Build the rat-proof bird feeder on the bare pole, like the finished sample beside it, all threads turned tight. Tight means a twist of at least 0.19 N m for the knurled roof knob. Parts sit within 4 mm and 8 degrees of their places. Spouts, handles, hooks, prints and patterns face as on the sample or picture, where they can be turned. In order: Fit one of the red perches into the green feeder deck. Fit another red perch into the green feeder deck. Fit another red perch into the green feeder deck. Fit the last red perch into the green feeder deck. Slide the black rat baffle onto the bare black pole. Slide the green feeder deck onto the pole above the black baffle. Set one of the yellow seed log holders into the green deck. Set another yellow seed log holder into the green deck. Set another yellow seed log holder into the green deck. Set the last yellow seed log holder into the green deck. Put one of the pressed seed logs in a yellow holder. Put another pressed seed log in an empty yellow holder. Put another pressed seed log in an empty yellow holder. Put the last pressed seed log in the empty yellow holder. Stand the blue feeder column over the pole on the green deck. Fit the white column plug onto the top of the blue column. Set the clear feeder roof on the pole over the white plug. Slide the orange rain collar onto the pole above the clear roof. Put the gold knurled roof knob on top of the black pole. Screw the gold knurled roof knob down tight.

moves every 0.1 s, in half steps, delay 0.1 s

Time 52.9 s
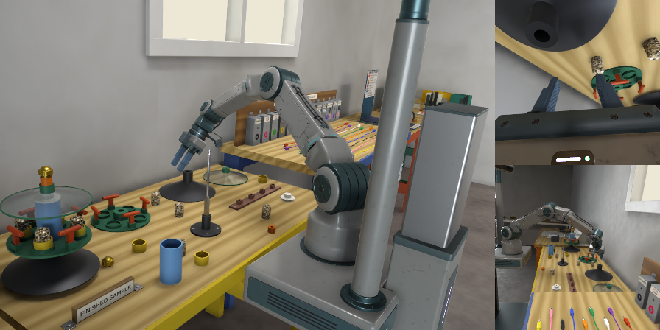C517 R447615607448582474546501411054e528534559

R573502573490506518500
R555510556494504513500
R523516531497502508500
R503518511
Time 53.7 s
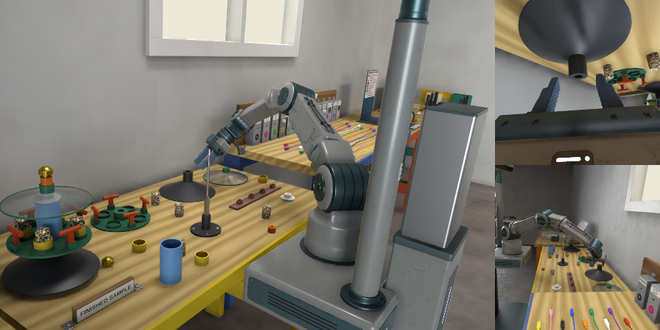C517 R462618624435571472541501409054e540545568

R488512492
R475524487
R466536482e487520506
R465538484
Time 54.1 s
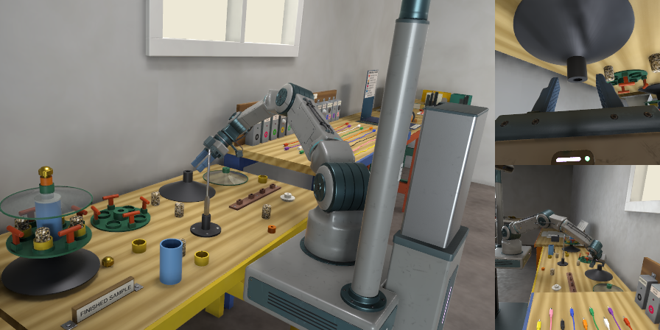C517 R459621622436571472541501409054e539546568

R469536485
R472528489
R480518491
R491512495
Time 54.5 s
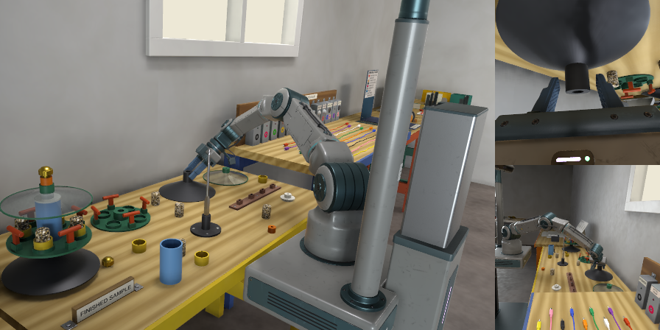C517 R453628620436571472541501409054e536550569

hold
R498502499
R498498499500500500471
hold
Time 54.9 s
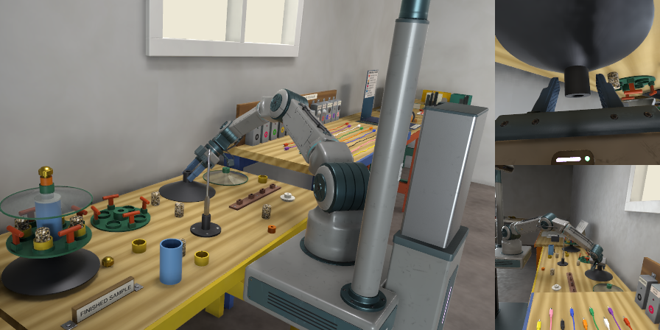C517 R452629619435571472541501409054e535551569

hold
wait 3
R500482500
R501462498
R501426496500498500500
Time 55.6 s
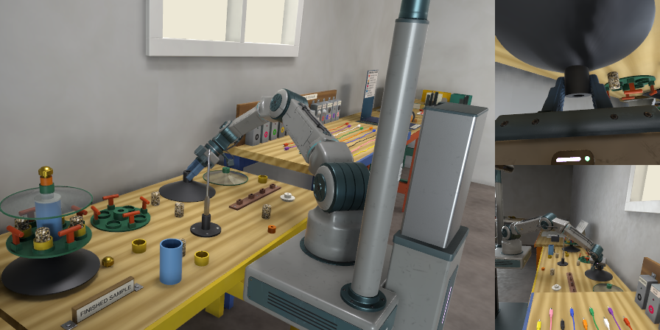C517 R452628619436571472541501409035e535551569

R503398492500496500500
R506376489500494500500
R508370482500494500500
R511368472500492500500
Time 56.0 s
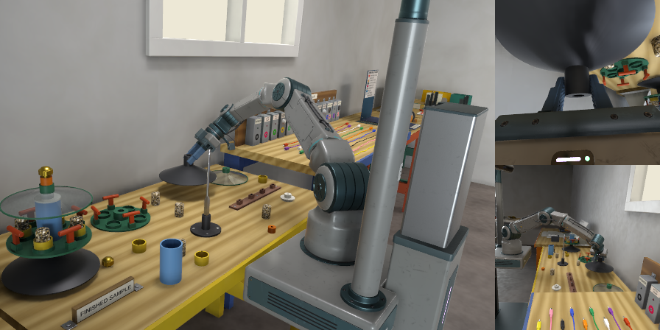C517 R452610618436571471543501410035e536541565

R517370461500490500500
R524378447500490500500
R528386434499490502500
R536400417497488501500
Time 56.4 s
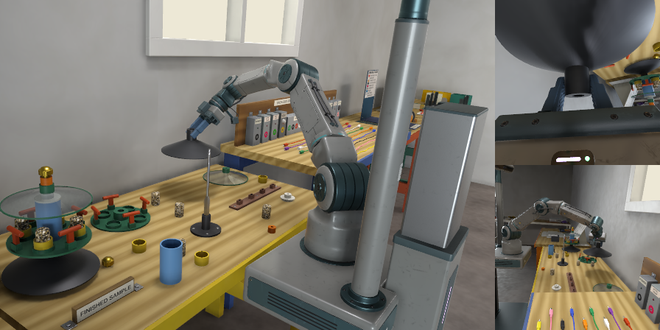C517 R456584610438571467548501412035e539526557

R542414404498488499500
R547432391500488500500
R549444384500488500500e547420410
R549458379500488500500e544428407
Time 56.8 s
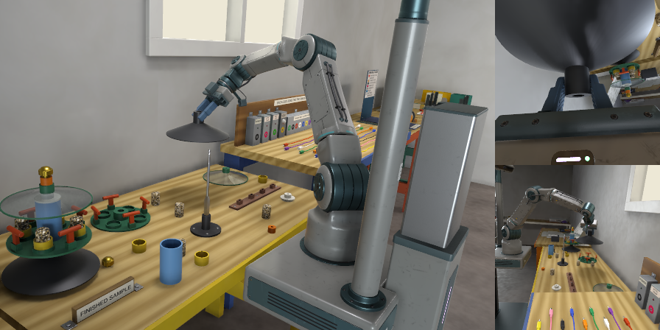C517 R463567592440571462554501416035e547508542

R547466379498490499500
R540478372498490499500
R535490370500492500500
R523512373500492500500
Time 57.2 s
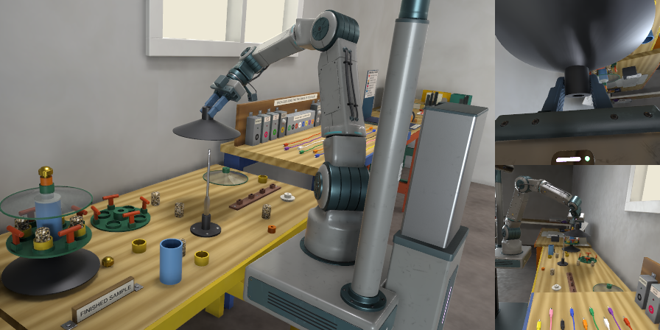C517 R473560568443571458560501420035e554495522

R516532383
R507550408498496499500
R502556435
R501548466
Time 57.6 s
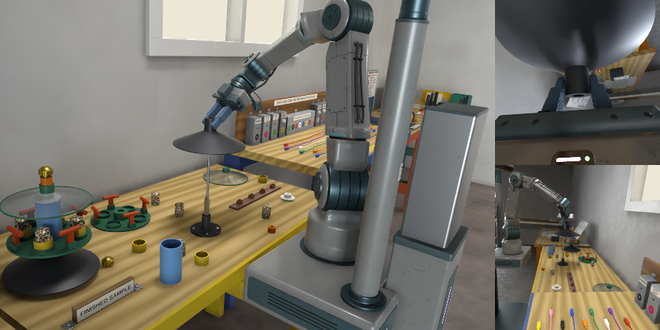C517 R476564546444571457562501422035e555488505

R500534487
R501518498
hold
hold
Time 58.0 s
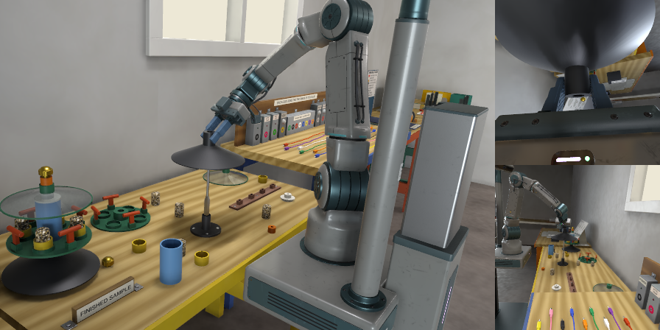C517 R476573540445571456563501422035e555489505

hold
hold
R502502501
R502508501
R502520501501500498500
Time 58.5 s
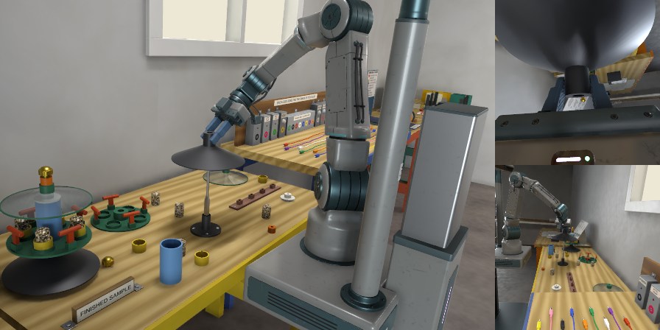C517 R476573540445571456563501422035e555489505

R502536501
R500560500
R500582500
R500604500
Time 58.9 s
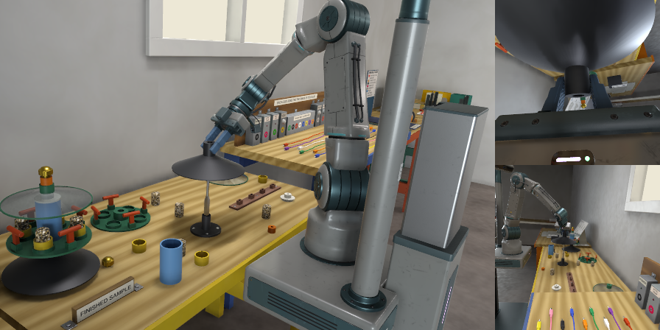C517 R476580540445571456563501422035e554490509

R502618501e496536589
R502628501
R502626501
R501614498
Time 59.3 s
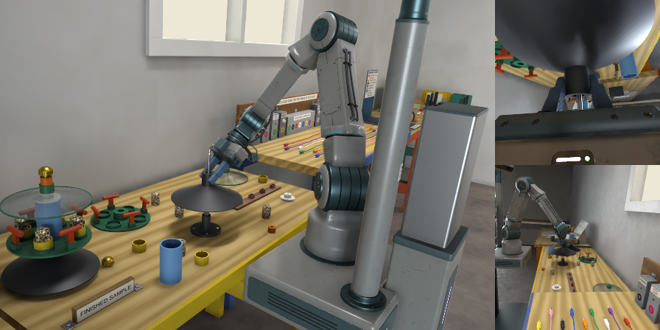C517 R476606541445571456563500422035e553497526

R501596498
R500566500
R500542500
R500520500
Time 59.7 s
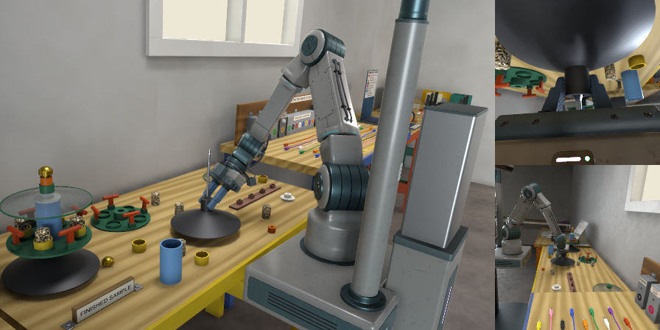C517 R477624541446571456563500422035e550508542

R500512500
hold
hold
hold
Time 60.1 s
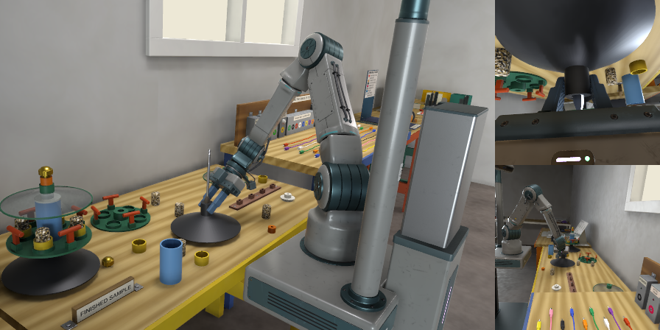C517 R477626541446572456563500422035e550510545

R500498500500500500510
R500500500500500500508
R500500500
hold
R505494504
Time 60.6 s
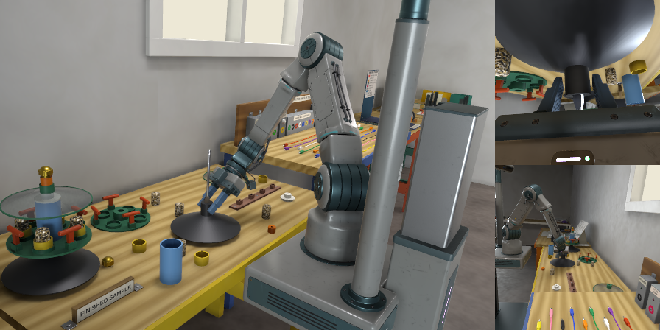C517 R477626541446572456563500422043e550510545

R513484511
R526464523
R538442538
R537432548500500500513
